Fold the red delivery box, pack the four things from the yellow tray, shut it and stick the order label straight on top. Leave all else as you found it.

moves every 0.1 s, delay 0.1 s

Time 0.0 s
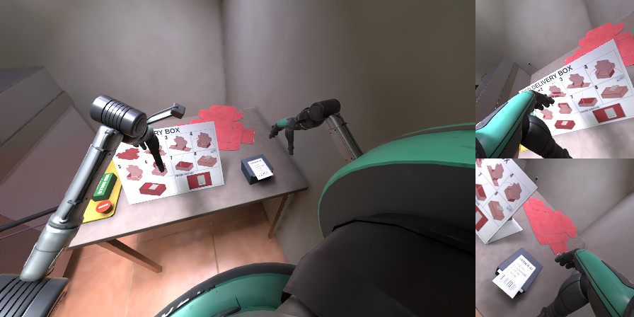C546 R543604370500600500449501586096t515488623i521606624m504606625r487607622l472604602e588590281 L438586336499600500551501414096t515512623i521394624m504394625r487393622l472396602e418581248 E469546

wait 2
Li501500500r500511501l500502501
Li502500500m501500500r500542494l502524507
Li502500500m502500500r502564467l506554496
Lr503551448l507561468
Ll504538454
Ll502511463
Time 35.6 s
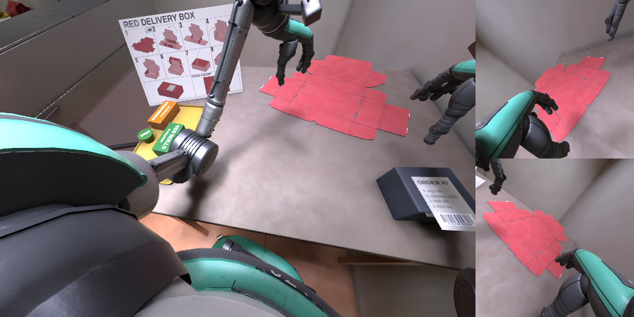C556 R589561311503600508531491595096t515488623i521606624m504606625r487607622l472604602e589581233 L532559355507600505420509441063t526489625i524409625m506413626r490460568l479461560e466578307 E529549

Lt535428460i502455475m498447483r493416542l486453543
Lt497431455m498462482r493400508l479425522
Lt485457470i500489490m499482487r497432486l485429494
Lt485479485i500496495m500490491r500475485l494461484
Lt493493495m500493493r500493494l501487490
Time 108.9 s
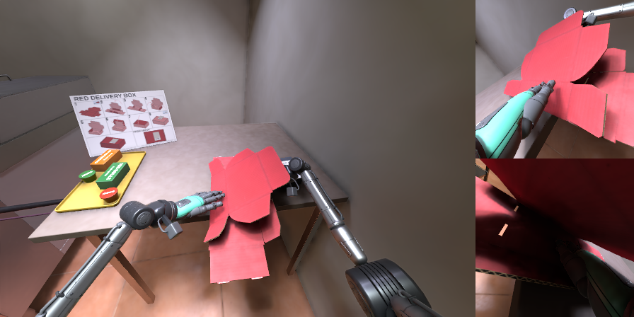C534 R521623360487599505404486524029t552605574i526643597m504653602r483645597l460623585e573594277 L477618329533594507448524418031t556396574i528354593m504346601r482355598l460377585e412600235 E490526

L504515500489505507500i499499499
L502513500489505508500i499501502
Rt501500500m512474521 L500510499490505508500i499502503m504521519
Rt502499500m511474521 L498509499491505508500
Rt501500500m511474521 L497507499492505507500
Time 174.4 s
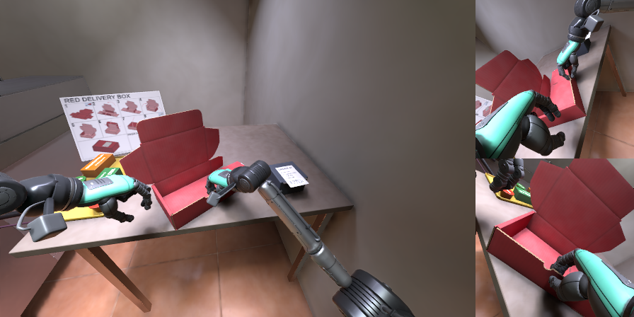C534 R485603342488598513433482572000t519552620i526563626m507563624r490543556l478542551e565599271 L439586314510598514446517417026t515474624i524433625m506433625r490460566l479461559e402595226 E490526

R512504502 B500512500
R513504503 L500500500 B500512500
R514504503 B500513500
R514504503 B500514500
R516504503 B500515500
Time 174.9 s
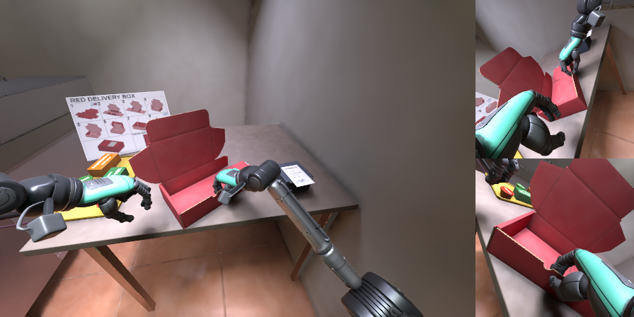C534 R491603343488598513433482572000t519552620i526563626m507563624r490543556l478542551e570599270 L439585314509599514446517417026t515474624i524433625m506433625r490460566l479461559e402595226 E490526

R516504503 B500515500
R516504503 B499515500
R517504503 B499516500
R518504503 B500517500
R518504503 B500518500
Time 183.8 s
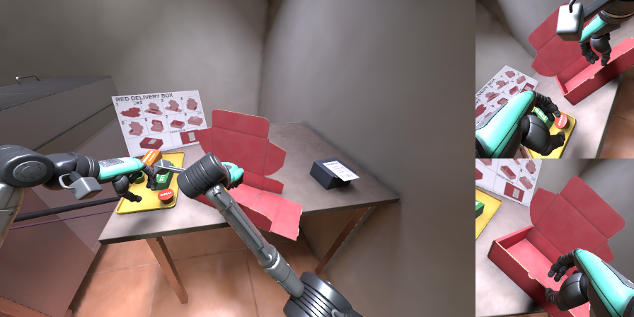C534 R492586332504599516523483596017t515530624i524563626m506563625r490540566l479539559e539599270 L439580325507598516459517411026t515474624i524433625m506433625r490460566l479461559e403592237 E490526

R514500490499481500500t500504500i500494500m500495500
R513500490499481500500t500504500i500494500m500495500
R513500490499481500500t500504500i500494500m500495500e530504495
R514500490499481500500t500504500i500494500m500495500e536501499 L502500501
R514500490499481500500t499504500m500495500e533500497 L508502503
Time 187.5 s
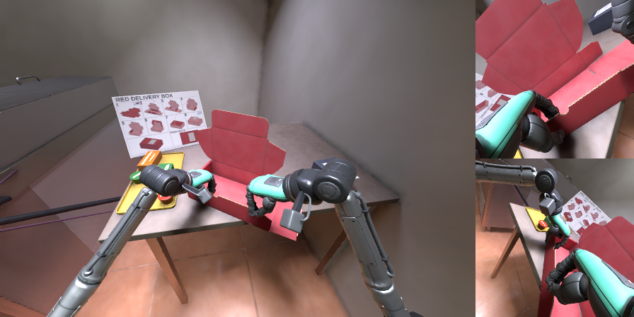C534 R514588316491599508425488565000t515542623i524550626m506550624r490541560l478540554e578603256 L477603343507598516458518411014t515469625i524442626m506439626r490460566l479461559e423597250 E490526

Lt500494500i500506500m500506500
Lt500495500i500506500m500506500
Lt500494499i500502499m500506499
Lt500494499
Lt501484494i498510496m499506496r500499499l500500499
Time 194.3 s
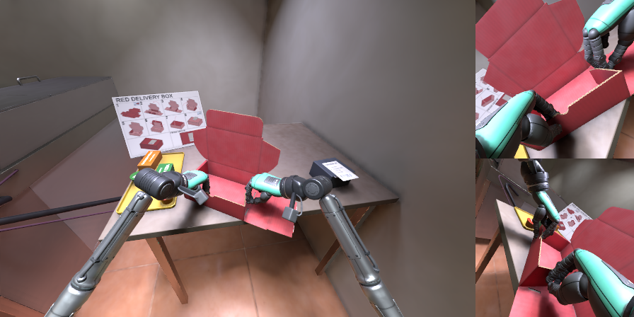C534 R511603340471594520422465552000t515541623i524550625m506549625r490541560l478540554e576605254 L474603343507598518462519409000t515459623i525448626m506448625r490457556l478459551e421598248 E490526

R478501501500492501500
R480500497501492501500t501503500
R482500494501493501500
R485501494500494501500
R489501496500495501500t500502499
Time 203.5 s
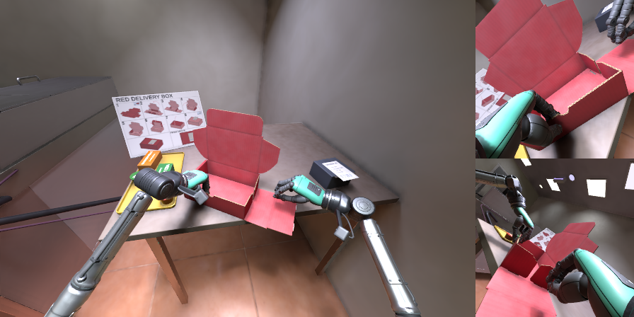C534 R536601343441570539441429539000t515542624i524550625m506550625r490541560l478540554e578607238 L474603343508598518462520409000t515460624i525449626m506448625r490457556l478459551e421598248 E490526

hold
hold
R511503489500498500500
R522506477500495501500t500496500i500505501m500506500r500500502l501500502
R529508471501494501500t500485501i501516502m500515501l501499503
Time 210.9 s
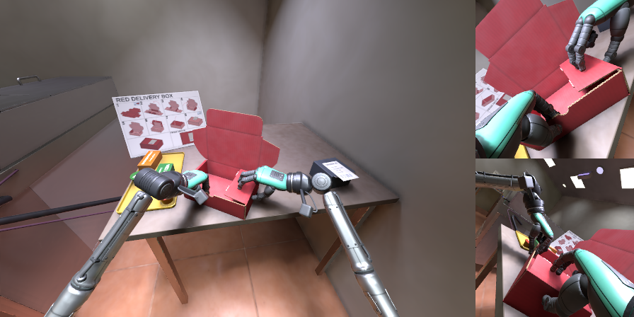C534 R511598344446581522425442531046t515517625i524577625m507579626r490540566l478539559e576605255 L473603344507598518463520409000t515460624i525449626m506448625r490457556l478459551e421598248 E490526

R500502502499500499500t499500500i500497500m500498499
R499503502497500495500i500495500
R498504503495500489500
R498504502494500486500t501509499m499495499
R498504502494500486500i500497499r500500498l501501499
R498504502494500486500t501508499l501501498
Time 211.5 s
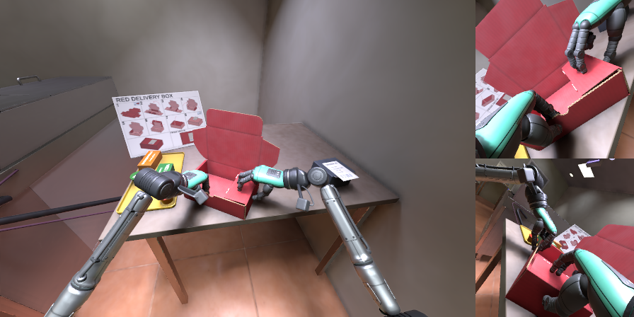C534 R511599344457588518418453533042t515518624i524574626m507576625r490540566l478539559e578602259 L473603344507598518463520409000t515460624i524449626m506448625r490457556l478459551e421598248 E490526

R498504503494500487500i500496499m500496499r500500498
R499503502496500491500
Rt500504500m500496500r500500499
hold
Rl500500499
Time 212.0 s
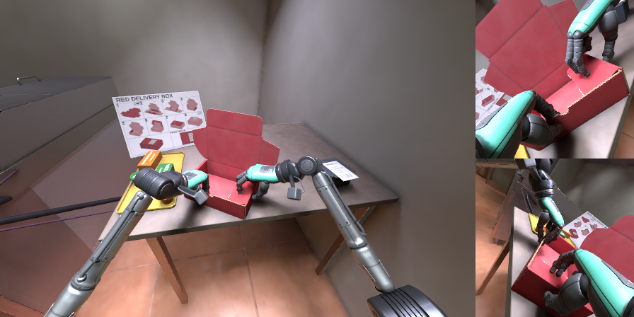C534 R511600344473596511411471536035t515523624i524572625m506575625r490540564l479540558e579598266 L474603344508598518463520409000t515460624i525449626m506448625r490457556l478459551e421598248 E490526

R499502502500500499500t500503499i499497500m500496499
R499503502497500494500
R499504502495500488500
R498505502493500484500
R499507503493500484500
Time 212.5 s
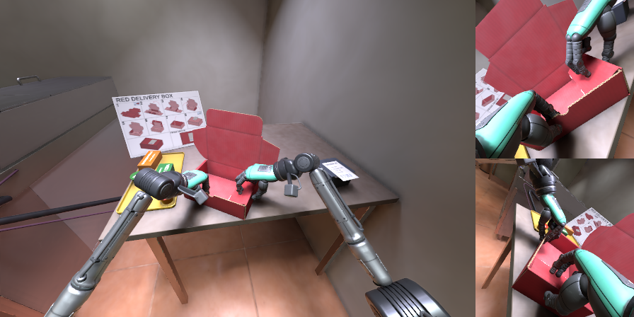C534 R511601344481598508409479537033t515525624i523571625m506573625r490540563l479540557e579597269 L473603344507598518463520409000t515460624i524449626m506448625r490457556l478459551e421598248 E490526

R499508504493500484500
R499509504494500485500t500502500m500500501
R499508504494500485500
R500508503494500486500
R500506502496500491500t500503500i500497500m500497500
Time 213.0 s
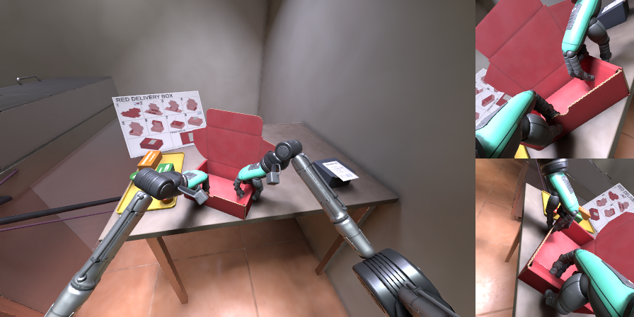C534 R511604344508600497408509538029t515527623i523570625m506572625r490540563l479540557e576590280 L474603344507598518463520409000t515460624i525449626m506448625r490457556l478459551e421598248 E490526

Rt500503500m500497499
Rt500503500m500497499
Rt500503500i500497500m500497500
Rm500497500
Rt500504499i500496499
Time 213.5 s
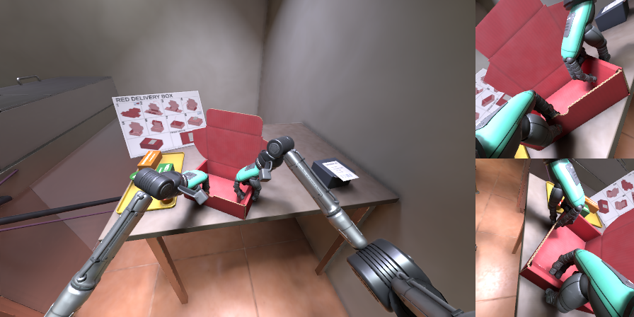C534 R512605344516599493409517538024t515529624i523568625m506569625r490540563l479540557e574588282 L473603344507598518463520409000t515460624i524449626m506448625r490457556l478459551e421598248 E490526

Rt500506499i500495499m500496499r500500499
Rt501507498
Rt501508498i499495499m500496499
Rt501509498i499494499m500496499l500500499
R499501502t501510498i499494499m500495499r500501499
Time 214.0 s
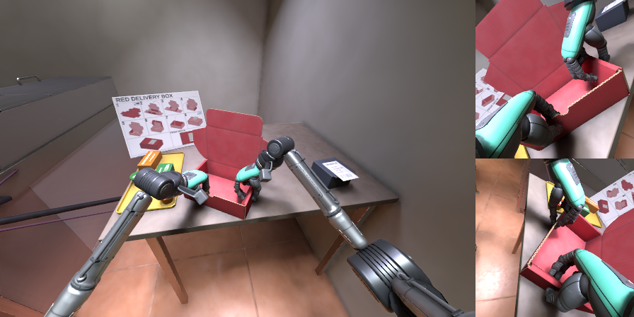C534 R512605344516599493409517538021t515531623i524566625m506567625r490540563l479540557e574588282 L473603344507598518463520409000t515460624i524449626m506448625r490457556l478459551e421598248 E490526

Rt501511497i500494499
Rt501513496i500493498m500495498
Rt501515495i499492498m500494498r500500499
R500500501501500502500t501516495
R500499501502500505500t501517495i499492498m499493498l501501499
R501498501503500507500t502518494i499491497
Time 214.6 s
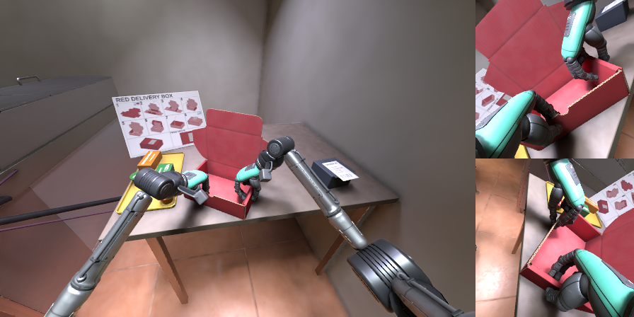C534 R512605344515599494409516538018t515531624i523565625m507565625r490541561l478540556e574589282 L473603344507598518463519409000t515460624i524449626m506448625r490457556l478459551e421598248 E490526

R502497501504500510500t502519493i499490497m499492497r500500499
R503496500505500513500t502520493i499490497m500492497l500500499e507512482
R504495500506500514500t502521492m500492497
R503495500505500513500t502521492i498489497m500491497r500501499
R502497501503500509500t502522491i498488496m500490496
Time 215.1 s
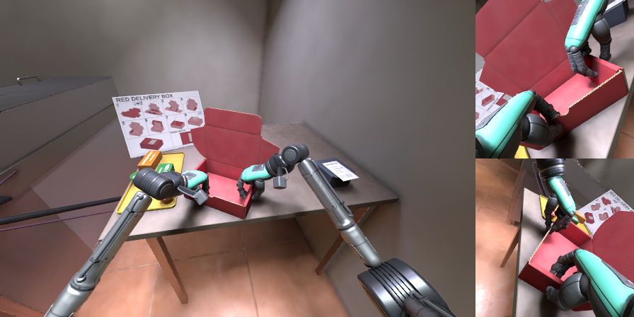C534 R513603344494600503408493538014t516534623i524563625m506564625r490541560l479540554e579595273 L473603343507598518462519409000t515460624i524449626m506449624r490457556l478459551e421598248 E490526

R501499502502500505500
Rt503523491i498487496m499488495r500500499l500500499
Rt503524490i498486495
Rt503525489i498485495m499487494
Rt503526489i498484495m500486494
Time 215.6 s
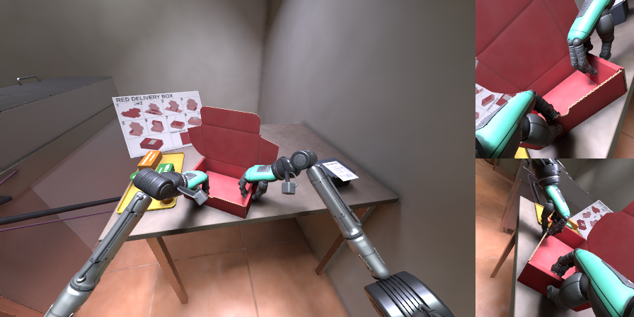C534 R513603344487599506408486538013t515535623i524563625m506564625r490542559l478540553e579596271 L473603343508598518462519409000t515460624i524449626m506449624r490457556l478459551e421598248 E490526

R500500502499500499500t502522491i498487496m500488495
R498502502497500495500t501509497i499495498m499496498
R497504502495500489500t500499500i500501500m499501500
R496506503494500485500t500499500i500502500m499502500
R495507502493500484500t500499500i500502500m500502500
R495507502493500485500
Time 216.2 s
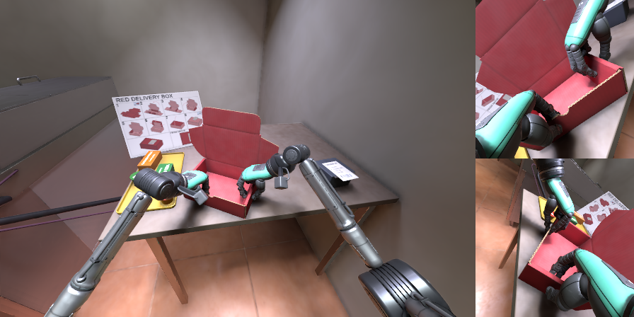C534 R512604344503600499408503538018t515532624i524565625m506566625r490542559l478540553e576591278 L473603344507598518463520409000t515460624i525449626m506449624r490457556l478459551e421598248 E490526

R496507502494500486500
R498505502496500490500t501502499
Rt501503499
R500502501
Rt502504499
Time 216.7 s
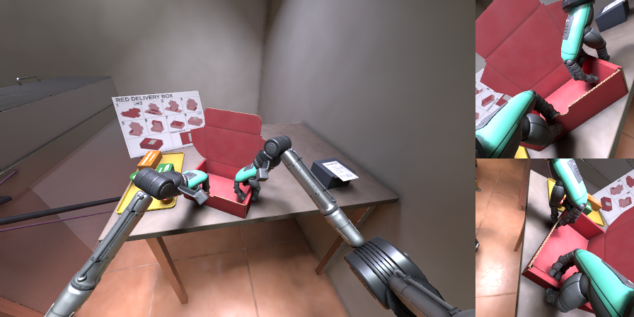C534 R512605344519598492410521537021t515530624i524566625m506567625r490542559l478540553e573588283 L474603344508598518463520409000t515460624i525449626m506449624r490457556l478459551e421598248 E490526

Ri500498500m500498500r500499507l501499506
Rt502519494i499490497m500491497r500499505l501499505
Rt504533486i498483494m500484493r500500501l500500501
Rt505538481i497480492m499480491l500500498
Rt505538481r500500497
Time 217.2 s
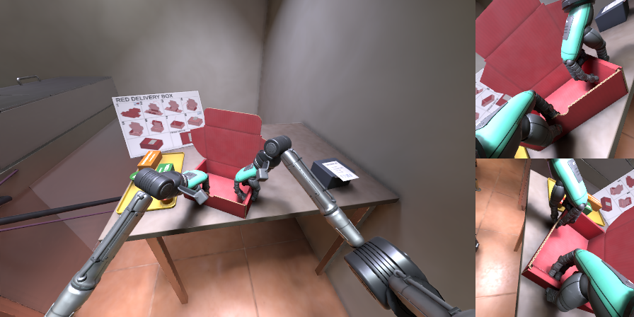C534 R512605344519598492410521537017t515532623i523563624m506565624r490541562l479540556e573588283 L473603344507598518463519409000t515460624i525449626m506449624r490457556l478459551e421598248 E490526

Rm499481491r500500497l501501498
Ri499485494m500486493l501501498
Rt506535481i499490496m500491496r499501498l501501498
Rt506536481i499490497m500491497r499501497l500500498
R497500502500500502500l500500498
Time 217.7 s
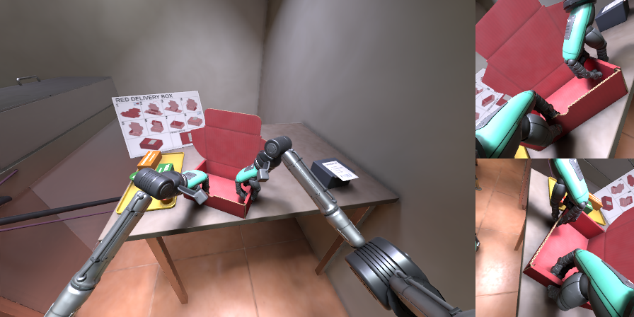C534 R512606344520598492410521537004t515537622i522555622m505556621r490542559l479541553e573588283 L473603344507598518463519409000t515460624i525449626m506449624r490457556l478459551e421598248 E490526

R497500502501500503500i498489496r500501498
R497499501502500506500t505535480i498488495l500501499
R498498501504500509500
R499496501505500512500
R500495501506500515500
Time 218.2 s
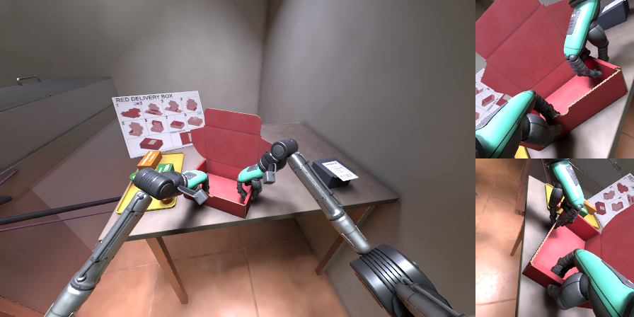C534 R513605344511599496408511538004t515538622i522556623m506557623r490543556l478541551e575590281 L473603344507598518463519409000t515460624i524449626m506449624r490457556l478459551e421598248 E490526

R501495501506500516500
R501494501506500516500m499490494
R501494501505500511500
R500495501503501507500t505536480
Rr500499499
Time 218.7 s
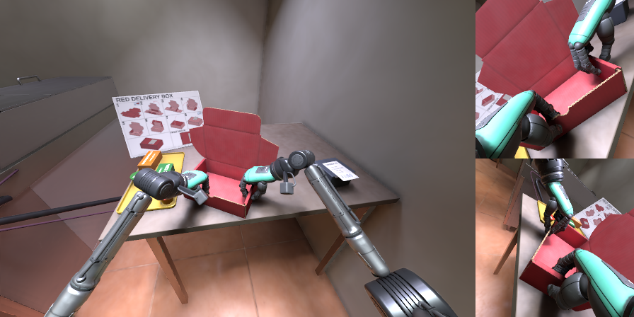C534 R513604344490599505408488537004t515537623i522556623m505556623r490544557l478541551e580595271 L473603343508598518462519409000t515460624i524449626m506449624r490457556l478459551e421598248 E490526

Ri499489495
hold
Rm500491495
R500498502499501501500
R499505502497500497500
R499512502495500492500
R499515501495501493500t505536479
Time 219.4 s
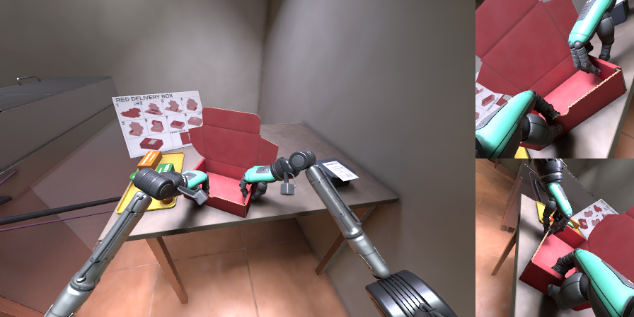C534 R513604344490599505408489537004t515537623i523555623m506556623r490544557l478541551e580595271 L473603343507598518463520409000t515460624i525449626m506449624r490457556l478459551e421598248 E490526

R499515499497501496500t505535480m499489494
R499515499
Rt506533482i497486494m500487493
R499516499
L499515499
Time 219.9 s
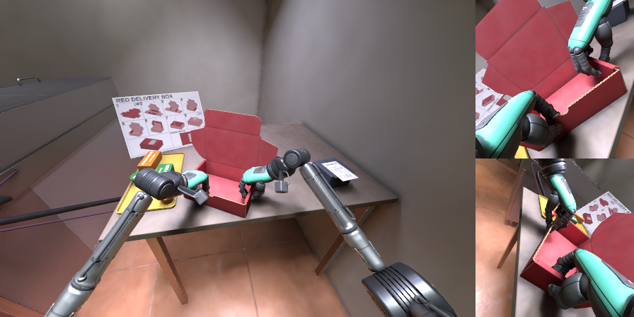C534 R513606345496600503408495538003t514538622i523556623m506557623r490544556l478541551e579594274 L473603344507598518463520409000t515460624i525449626m506449625r490457556l478459551e421598248 E490526

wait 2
Rt503520492i499492497m499493497
Rt500502500i500499500m500499500
Rt500499500i500501500m500501500
Rt500499500i500502500m500502500
Rt500500499i500503500m500503500r500500501
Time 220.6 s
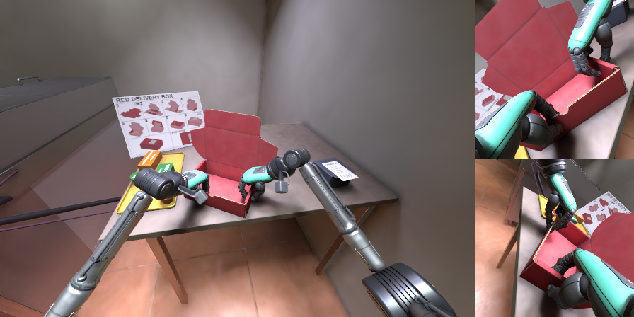C534 R513606345496600504408495538007t514535623i523557623m508557623r490544555l478541551e579594274 L473603344508598518463520409000t515460624i525448626m506448625r490457556l478459551e421598248 E490526

Rt500499499i500503500m500503500
Rt501493500i500507501m500506501r500498503l500499502
Rt501491501m499506502r500498507l501498505
R501513498i501505502m499505502r500497511l500499504
Rt500497501i501503501m499503501r500498512
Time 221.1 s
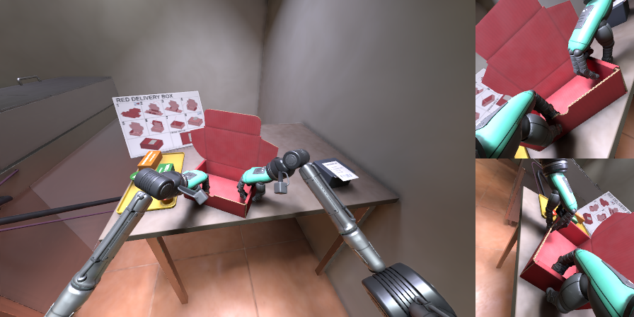C534 R513606345496600504408495538022t515527623i523564624m507565624r490542556l478540554e579594274 L473603344508598518463520409000t515460624i525448626m506448625r490457556l478459551e421598248 E490526

Rt500500501l500500502
Ri500501500r500500509
Rr500500510
Rr500501511l501500502
Rr499501511 L499515499497501501500
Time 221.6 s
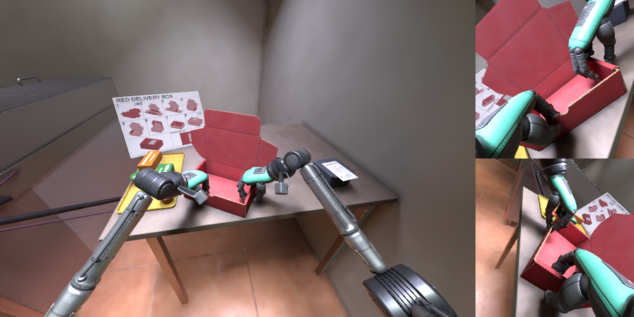C534 R513606345496600505408494538026t515526625i524567625m506567625r491538563l478540557e579594273 L473603344507598519463520409000t515459624i525448626m506448625r490457556l478459551e421598249 E490526

Rr499503511l501499503
Rl500500501
Rr499504510l500500501 L500516499
Rr499505510
R498514499 L499513499
R497508495r499505510 L499509499
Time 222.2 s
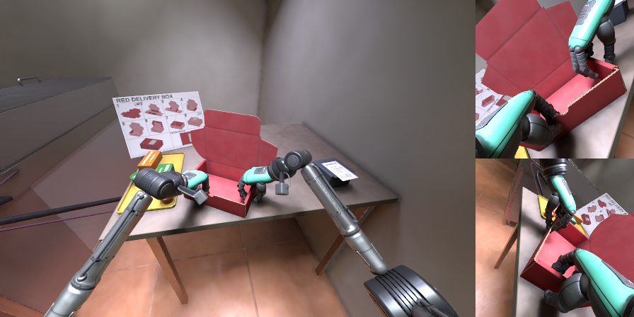C534 R513605345496600505408494539026t515526625i524567625m506567625r490539567l479539560e580594273 L473603344507598518462519410000t515459624i525448626m506448625r490457556l478459551e421598249 E490526

R497503494r500504508 L501504502
R501500498496498499500r500504507 L504501505498498500500
R507499507497497499500 L509499510499496500500
R516500521498495499500 L517499517500493500500
R522502532499495499500r500500501 L523499523500492500500i493523489m498519488e514489522
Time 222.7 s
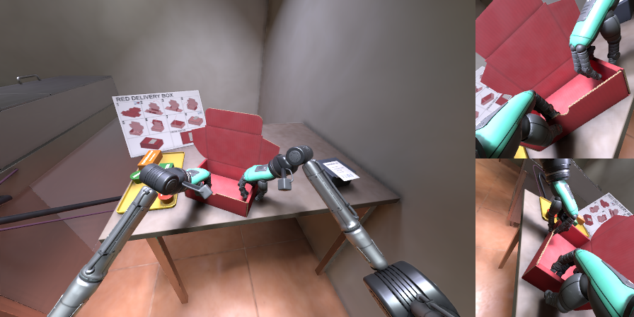C534 R516603346497600502406496535026t515526625i524567625m506567625r490544575l479539560e580592275 L477602347506598516467517407000t515460624i525449626m506448625r490457556l478459551e426597252 E490526

R524502537499495500500r500498498 L526500525500491500500e508482527
R523501537499495500500r500498497 L524500525500490500500e505478528
R522501536500495500500r500498496 L523500524500490500500e509478527
R522501536501495500500r500498496 L523500525501491500500e518482524
R522501536501495500500r500499497 L523500525501491500500
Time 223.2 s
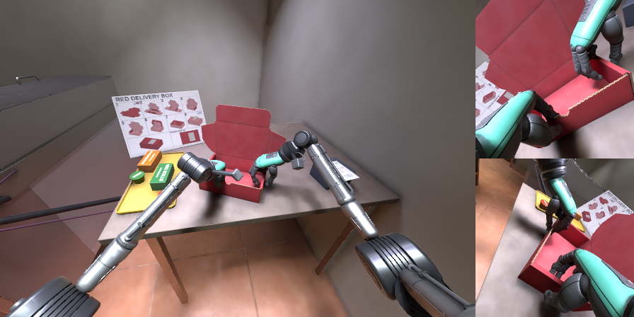C535 R527604365496600500404496526026t515526625i524567625m506567625r490542571l479539560e577582286 L489602360503599517482517403000t514460624i523450626m507448625r490457556l478459551e431587265 E490526

R521501536500495500500r500499497 L524500524500491500500
R520501536500495500500 L523500523500491500500
R517501530501496499500r500500498 L520500519501493500500e522482515
R511500518501498499500r500500498 L513500513501495500500t507460476i494521489e511485511
R505500508 L506501506e503490507
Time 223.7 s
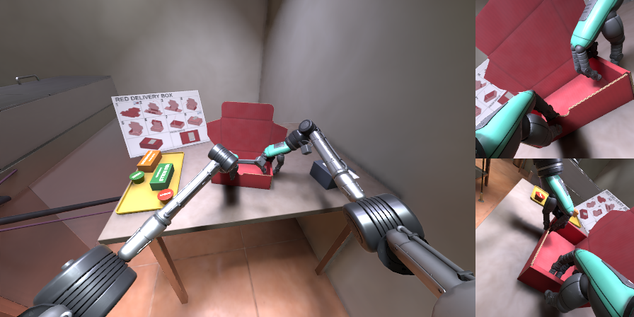C535 R536604380496600500402496519026t515526625i524567625m506567625r490541567l479539560e570567297 L499602370501599517495517402000t514460624i523450626m507448625r490457556l478459551e444579274 E490526

L502503502e498496503
L500504500e496498501
R500502500500500500500 Li494520490m497520487e497500500
hold
hold
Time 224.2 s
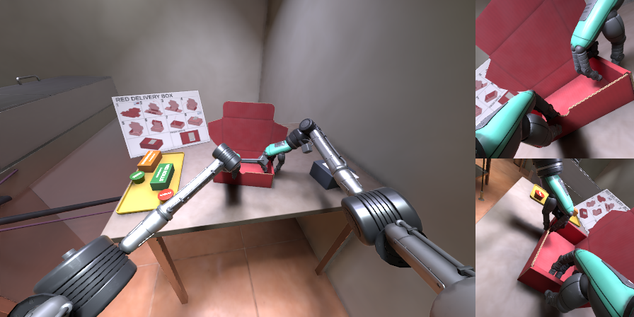C534 R537604381497600501402497519026t515526625i524567625m506567625r490541566l479539560e570566298 L500603371501598518496518402000t514460624i523449626m507448625r490457556l478459551e443577275 E490526

L499504500
R500494500t500496499i500505500m500505500 Lt504476489i497512495m498512493
R500481500t500490499i500511500m500511500 L499502500t500498500i500501500m500501500
R501470500t500485500i500516500m500516500 L499501500t500501500i500499500m501499500
R502466499t500482500i500517500m500517500 L499500500t501501500i500499500
R508466495i500512500m500512500 L499496499t500501500i500495501m501498500
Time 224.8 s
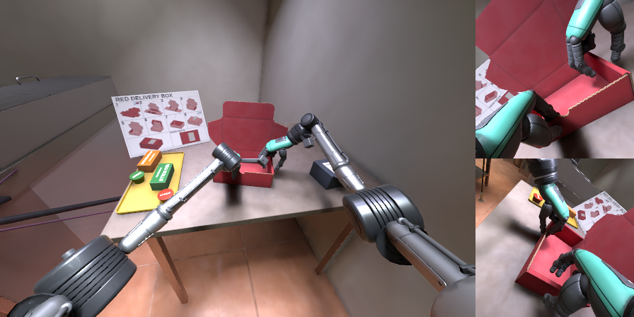C535 R537595381497600501402497519050t515515624i524580625m506580625r490541566l479539560e571563299 L499602371501598517496517402000t514463625i524448626m506447626r490457556l478459551e443577275 E490526

R518466490 L500489499t500501499i500496500m500497499e494491505
R525468484500501500500t500497500 L500480500t501506499i501487500m500492500r500501502l500501502e492485508
R527472479500504500500i500501500 L500472500t502514499i500481498m500487500r500502506l500501503e495485508
R523479476500508501500 L496468498t501514500i500481498m500488501r500501505l501503504e496488506
R515485473500513501500 L488467496t500507500i500490499m500492500r500501503l501501505e491491504
